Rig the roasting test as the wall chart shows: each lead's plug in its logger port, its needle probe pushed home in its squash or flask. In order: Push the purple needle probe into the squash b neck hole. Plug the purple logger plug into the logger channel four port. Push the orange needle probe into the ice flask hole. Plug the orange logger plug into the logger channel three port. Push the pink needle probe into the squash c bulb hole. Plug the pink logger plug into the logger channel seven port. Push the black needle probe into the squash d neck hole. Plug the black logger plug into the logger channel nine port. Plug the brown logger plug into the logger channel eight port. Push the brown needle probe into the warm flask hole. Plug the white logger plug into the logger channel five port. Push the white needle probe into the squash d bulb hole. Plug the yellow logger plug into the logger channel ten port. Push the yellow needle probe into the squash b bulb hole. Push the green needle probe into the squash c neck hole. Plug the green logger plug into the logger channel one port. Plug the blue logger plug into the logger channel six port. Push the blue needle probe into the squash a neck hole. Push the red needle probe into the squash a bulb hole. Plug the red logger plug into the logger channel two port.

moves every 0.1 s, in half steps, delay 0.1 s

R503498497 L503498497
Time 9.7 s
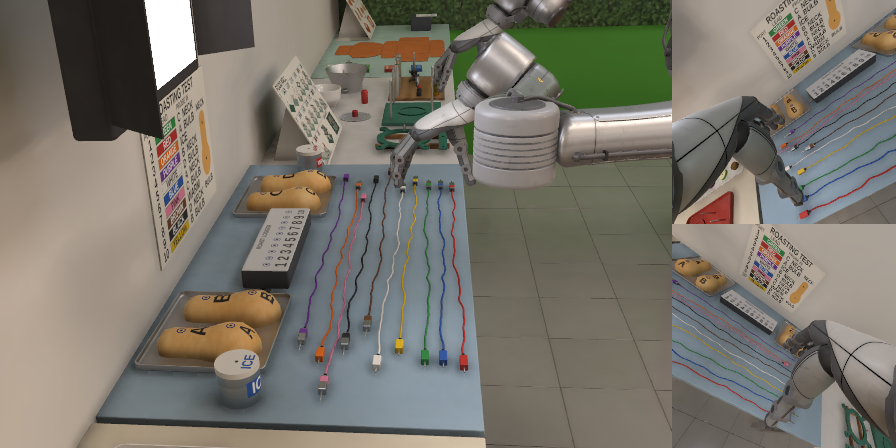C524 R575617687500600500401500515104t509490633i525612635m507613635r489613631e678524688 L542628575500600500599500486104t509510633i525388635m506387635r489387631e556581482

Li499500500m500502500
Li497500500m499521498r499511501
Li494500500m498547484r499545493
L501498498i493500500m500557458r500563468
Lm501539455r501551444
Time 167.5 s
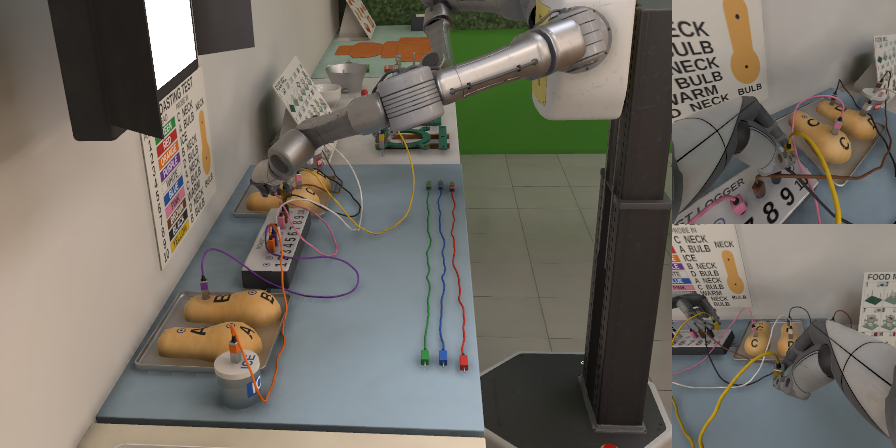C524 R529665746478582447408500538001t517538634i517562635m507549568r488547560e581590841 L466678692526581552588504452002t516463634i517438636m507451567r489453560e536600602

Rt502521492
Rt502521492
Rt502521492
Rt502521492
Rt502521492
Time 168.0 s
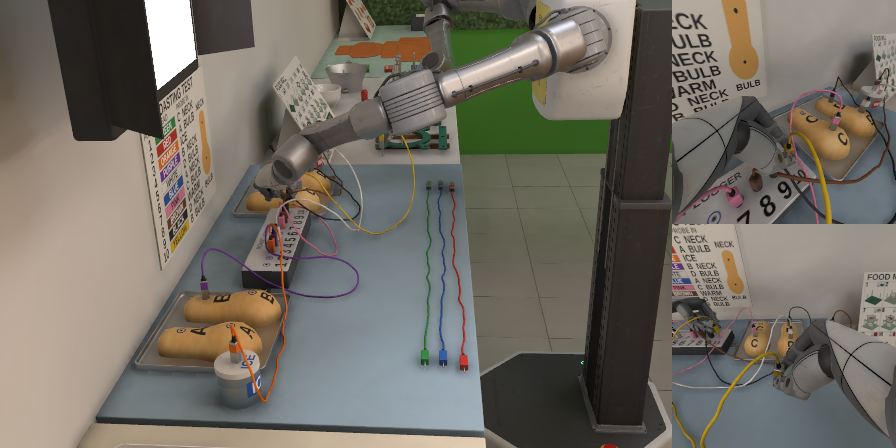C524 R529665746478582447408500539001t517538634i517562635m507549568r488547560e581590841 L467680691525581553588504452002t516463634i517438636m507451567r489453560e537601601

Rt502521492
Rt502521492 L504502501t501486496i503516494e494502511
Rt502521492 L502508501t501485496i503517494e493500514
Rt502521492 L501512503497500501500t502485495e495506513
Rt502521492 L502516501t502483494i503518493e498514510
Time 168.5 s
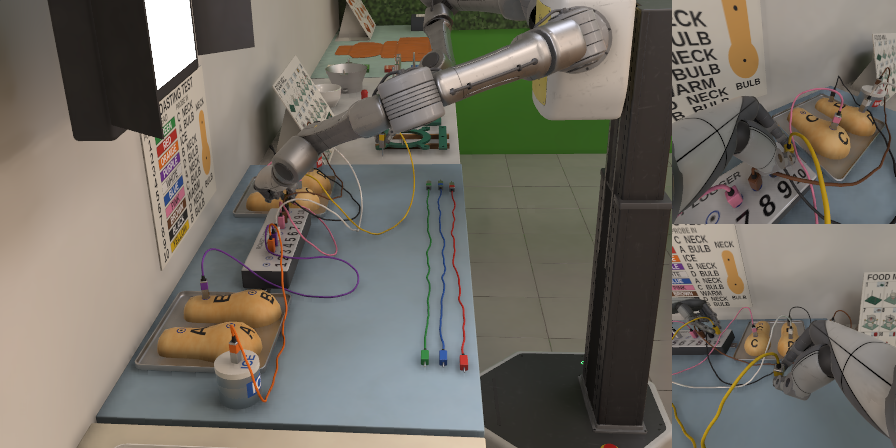C524 R529665746478582447408500539001t517538634i517562635m507549568r488547560e581590841 L467681691525581553588504452002t516463634i518439636m507451567r489453560e536600602

Rt502521492 L504518501t502480493i503521491e498520510
R501498498t502521492 L503520499t502477492i504525490e502524507
Rt502521492 L503522499498500499500t503474490i506527488e501528509
Rt502521492 L504524500t503472489i506530486
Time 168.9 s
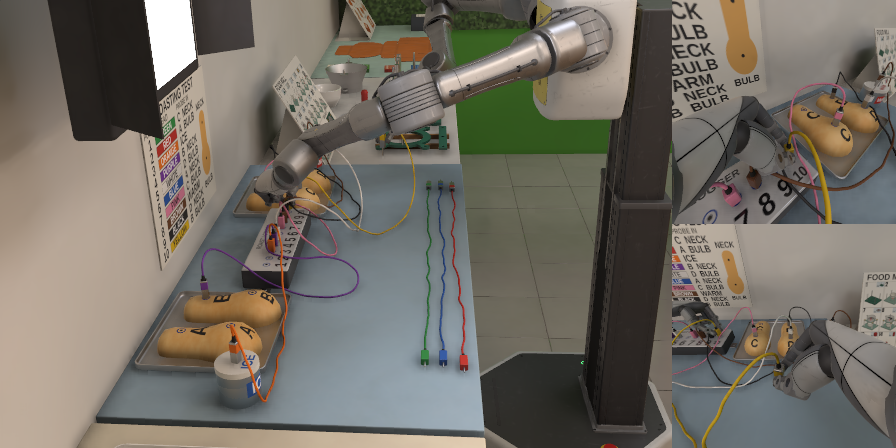C524 R529664746478582447408500539001t517538634i517562635m507549568r488547560e581590841 L467684692525582551588503452001t516463634i517439636m507451567r489453560e535602603

Rt502521492 L504524500t504469486i507533483m500500501
Rt502521492 Lt504469487
Rt502521492 L504516500t504469487
Rt502521492 L504506500t504469487
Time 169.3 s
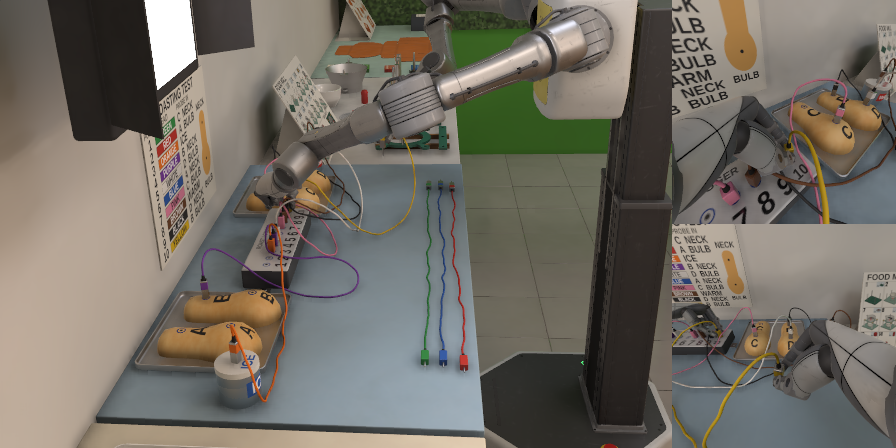C524 R529665746478582447408500538001t517538634i517562635m507549568r488547560e581590841 L467686692525582551588503452001t516463634i517439636m507451568r489453560e536603604

Rt502521492 L504504500t504468486
Rt502521492 Lt504468486
Rt502521492 Lt504468486
Rt502521492 Lt504468486
Rt502521492 Lt504468486
Rt502521492 L504504500t503472488i506529486m500500501r500501501
Rt502521492 L504502500t501485495i503515494m500500502r500502505
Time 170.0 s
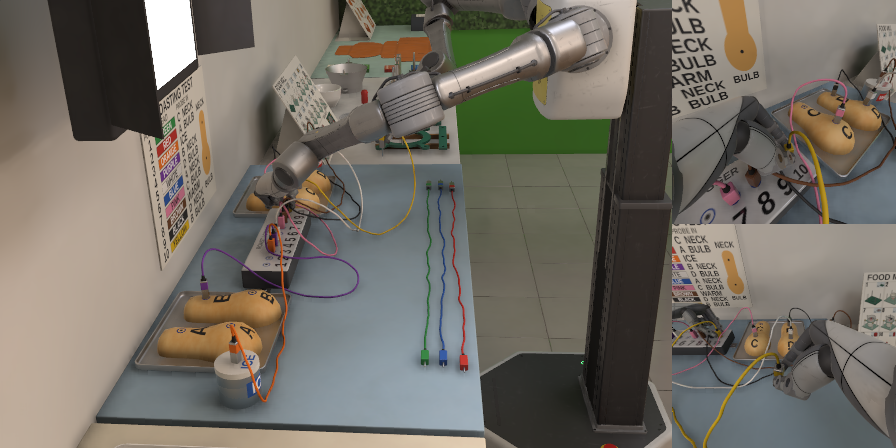C524 R529664746478582447408500539001t517538634i517562635m507549568r488547560e581590841 L467685692525582551588503452001t516462634i517439636m507451568r489453560e535603604

Rt502521492 Lt499501499i500497498m500500506r500503508
Rt502521492 L504500500t499507500i499491499m500501507r500500507
Rt502521492 L503498499t499508500i499490499r500501506
Rt502521492 L503496499t499507501r500501504
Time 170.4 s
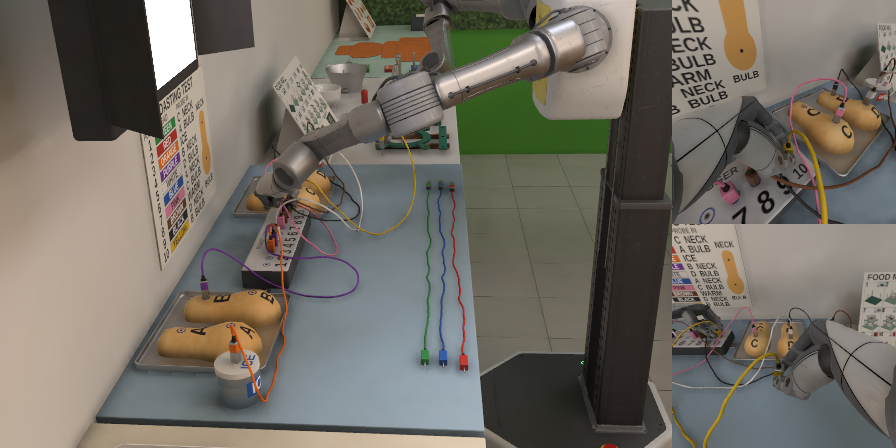C524 R529665746478582447408500539001t517538634i517562635m507549568r488547560e581590841 L467686692525582551588503452010t516467634i517431635m507452575r489455569e535602604

Rt502521492 L501488496t499505501i499498501m500500502
Rt502521492 L499474491m500500502
Rt502521492 L496454483m500500502
Rt502521492 L493434474m500500502
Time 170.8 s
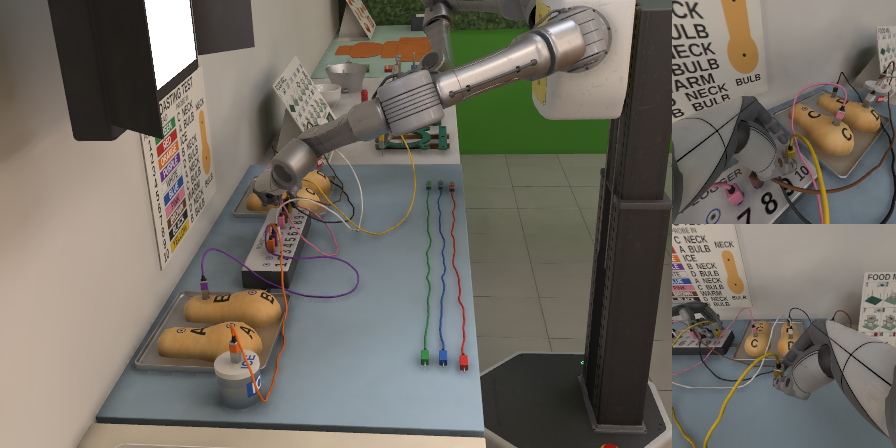C524 R529664746478582447408500539001t517538634i517562635m507549568r488547560e581590841 L467682690525582551588503452016t515472635i516428636m507453577r489457571e536601603

Rt502521492 L500432472495498502500t500499499m500500502
Rt502521492 L517446472483496504500t500498499m500500502
Rt502521492 L529464474476494506500t500498500e495394502
Rt502521492 L532478482478494507500t500498500e504434495
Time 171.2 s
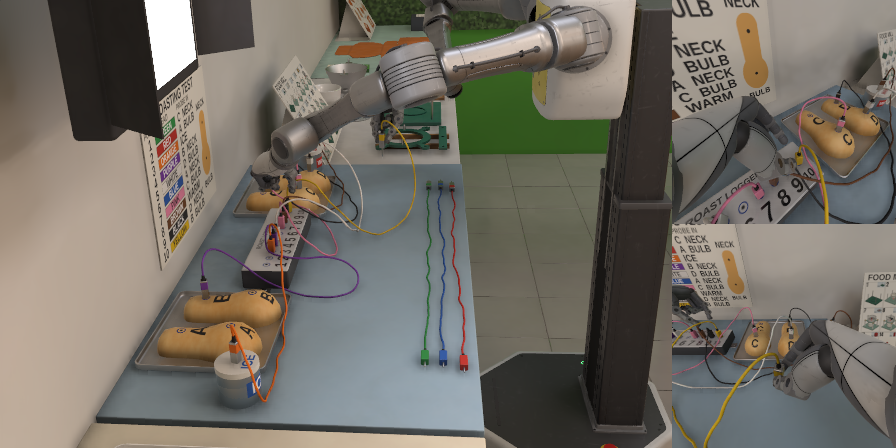C524 R529664746478582447408500538001t517538634i517562635m507549568r488547560e581590841 L467670683521588543589501454014t515471634i516429636m507453580r489457571e536582598

Rt502521492 L541496494481496506500e511488483
Rt502521492 L542504496483496504500
Rt502521492 L540506491479496505500
Rt502521492 L545506487472494507500
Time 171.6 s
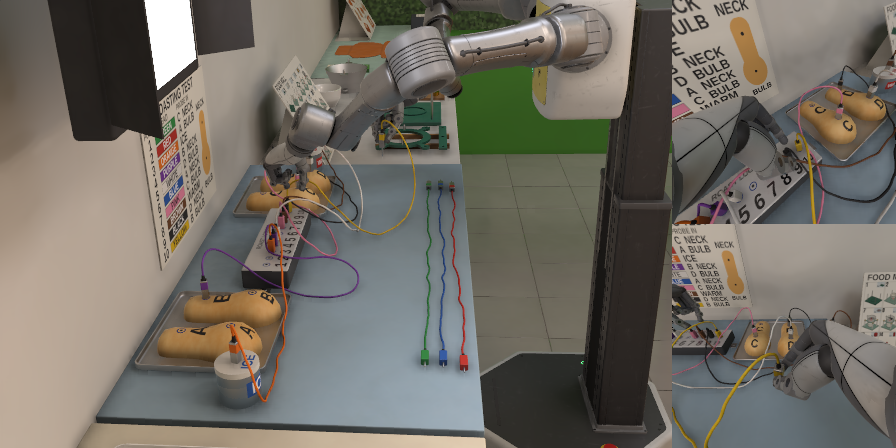C524 R529664746478582447408500538001t517538634i517562635m507549568r488547560e581590841 L474670681517593532590499457013t515470634i516429636m507453580r489457571e539581594

Rt502521492 L554502486469492510500
Rt502521492 L556502487466490511500
Rt502521492 L554504486464492510500
Rt502521492 L554506486464492510500
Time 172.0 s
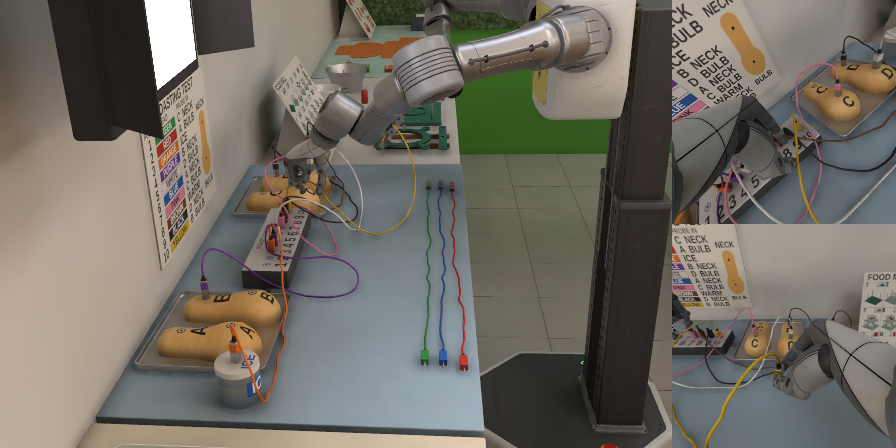C524 R529664746478582447408500538001t517538634i517562635m507549568r488547560e581590841 L484671677508599511593496464013t515470634i516429636m507453580r489457571e542584590

Rt502521492 L554506486464492510500
Rt502521492 L554508486465492508500
Rt502521492 L554508486465492508500e476494536
Rt502521492 L555508484462492509500
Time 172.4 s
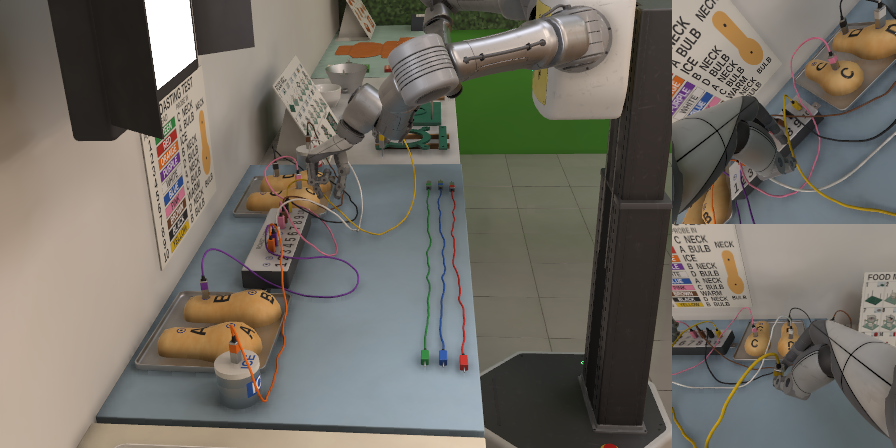C524 R529665746478582447408500538001t517538634i517562635m507549568r488547560e581590841 L495672673500599487595496471013t515470634i516429636m507453580r489457571e540584592

Rt502521492 L555508484462492509500
Rt502521492 L555508484463490508500
Rt502521492 L555510484463490508500
Rt502521492 L555510484460490509500e468520569
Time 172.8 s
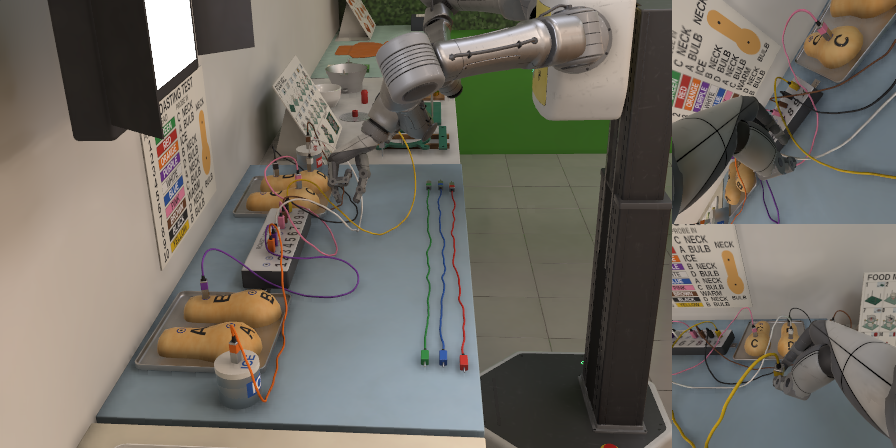C524 R529664746478582447408500539001t517538634i517562635m507549568r488547560e581590841 L507674668494591460598497479013t515470634i516429636m507453580r489457571e534586603

Rt502521492 L555510484462492509500e469518572
Rt502521492 L552510485463492508500e473526571
Rt502521492 L544510486468492505500e479524563
Rt502521492 L531506490477494504500e484514554
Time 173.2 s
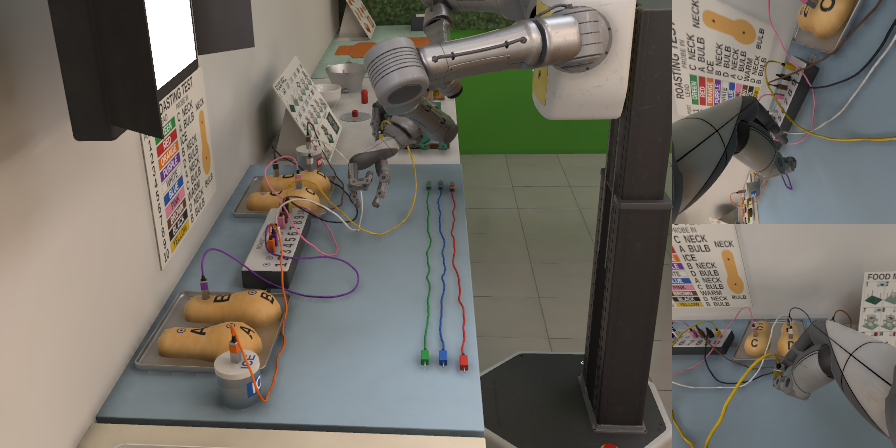C524 R529665746478582447408500539001t517538634i517562635m507549568r488547560e581590841 L516675665491580441599499485013t515470634i516429636m507453580r489457571e530589613

Rt502521492i504478490 L520504492484496503500e489506534
Rt502521492 Le494502521
Rt501521492
Rt502521492
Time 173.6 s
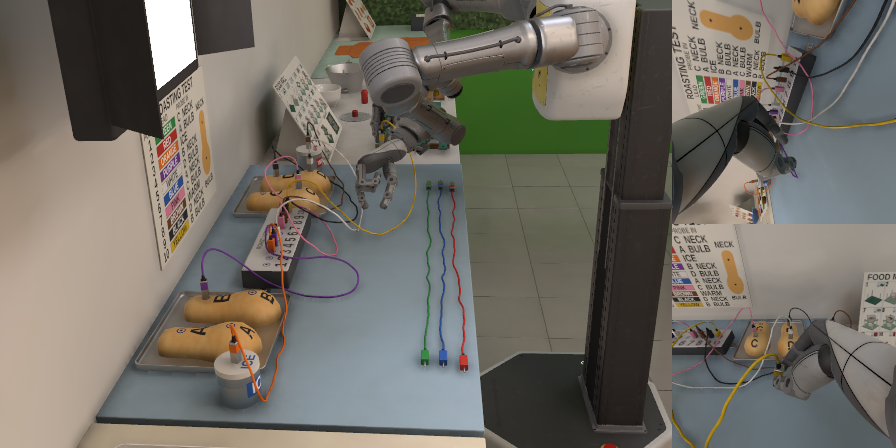C524 R529665746478582447408500539001t516538634i517562635m507549568r488547560e581590841 L519676663491574434599500487013t515470634i516429636m507453580r489457571e528591621

Rt502521492 L503498499500500500500
Rt502521492 B500502500
Rt502521492 B500507500
Rt502521492 L501500496 B500516500
Rt502521492 B500525500
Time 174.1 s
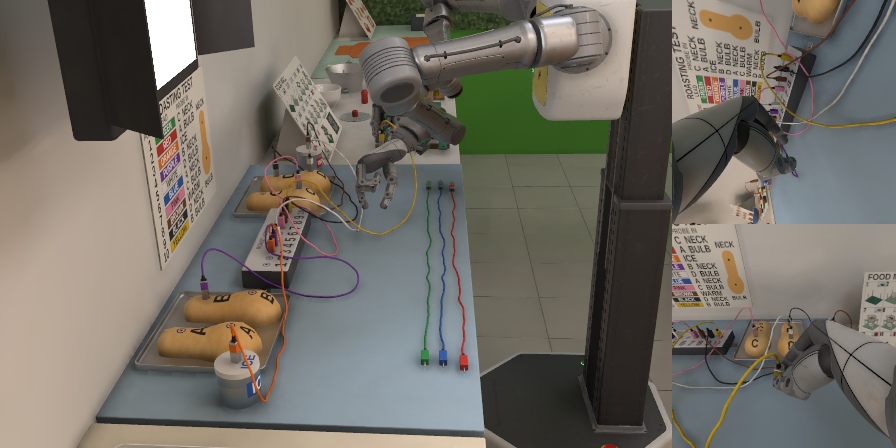C524 R529665745478582447408500539001t516538634i517562635m507549568r488547560e580590838 L519675662491574433599500487013t515470634i516429636m507453580r489457571e527591618

Rt502521492 B500533499
Rt502521492 B500541499
Rt502521492 B500548499
Rt502521492 B500554500
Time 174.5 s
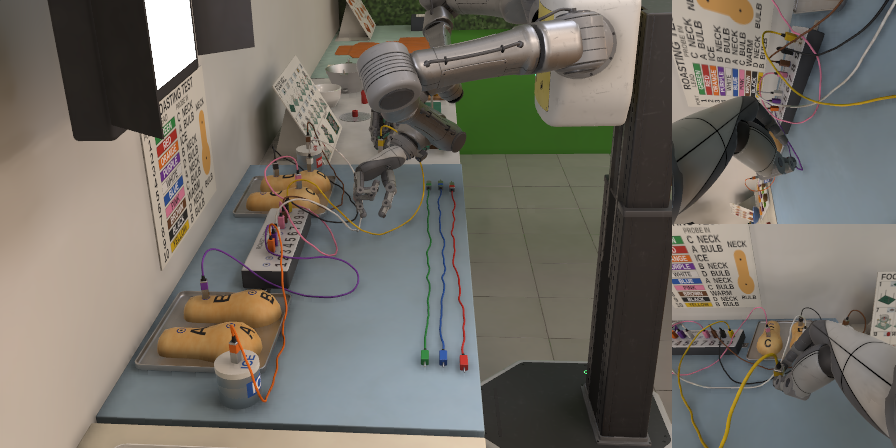C524 R527664729478582447408500539001t516538634i517562635m507549568r488547560e578590822 L517676647491574433599500487013t515470634i516429636m507453580r489457571e525591601

Rt502521492 B500560500
Rt502521492 B500565499
Rt502521492 B500568499
Rt502521492 B500571499
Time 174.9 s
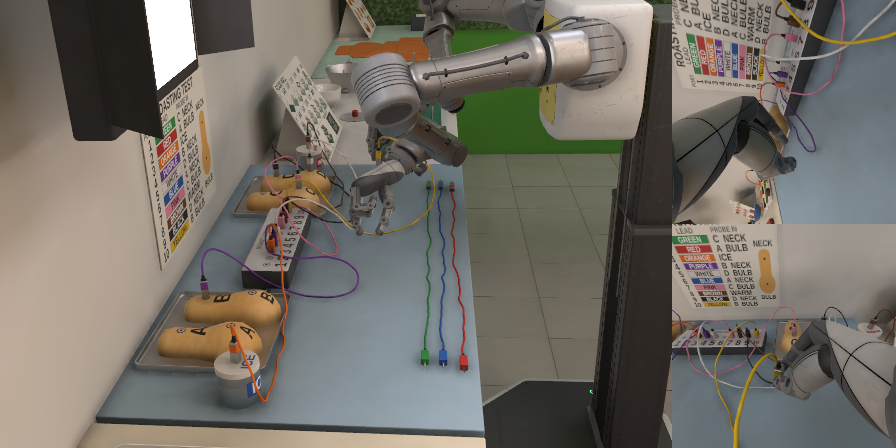C524 R524665708477582447408500539001t516538634i517562635m507549568r488547560e576590803 L514676625491574433599500487013t515470634i516429636m507453580r489457571e523591582

Rt502521492 B500572499
Rt502521492 B500572499
Rt502521492 B500572499
Rt502521492 B500571499
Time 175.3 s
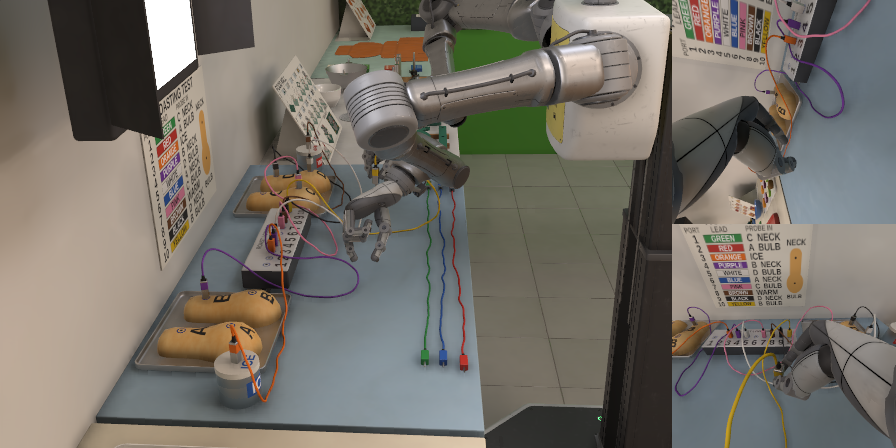C524 R521664678477582447408500539001t516538634i517562635m507549568r488547560e573590773 L510676595491574433599500486013t515470634i516429636m507453580r489457571e519591553

Rt502521492 B500568499
Rt502521492 B500564499
Rt502521492 B500559500
Rt502521492 B500554500
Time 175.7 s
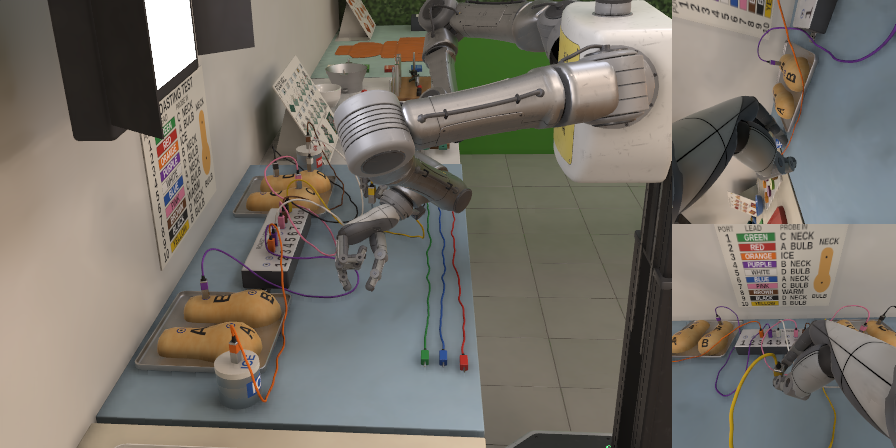C524 R517664646477582447408500539001t516538634i517562635m507549568r488547560e569590738 L506676564491574434599500486013t515470634i516429636m507453580r489457571e514591519

Rt502521492 B500548499
Rt502521492 B500540499
Rt502521492 B500532500
Rt502521492i504479491 B500524500
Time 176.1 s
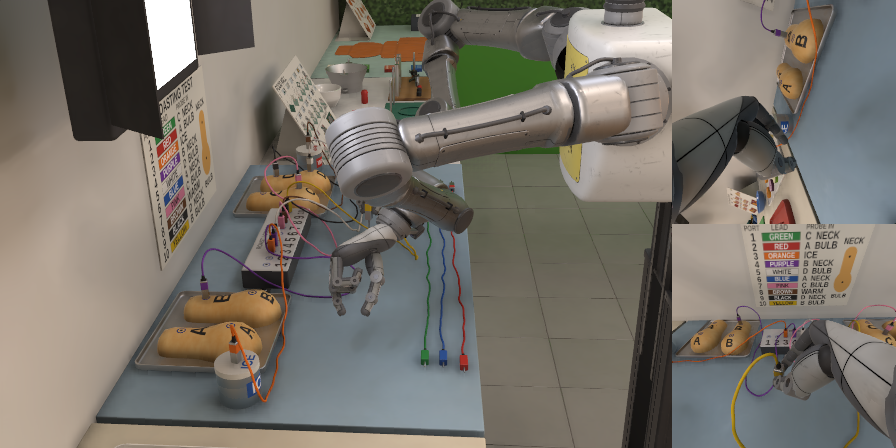C524 R514664627477582447408500540001t516538634i517562635m507549568r488547560e567590721 L504676545491574434599500486013t515470634i516429636m507453580r489457571e512591501

Rt502521492 B500516500
Rt502521492
Rt502521492i496479490
Rt503520492i495479490
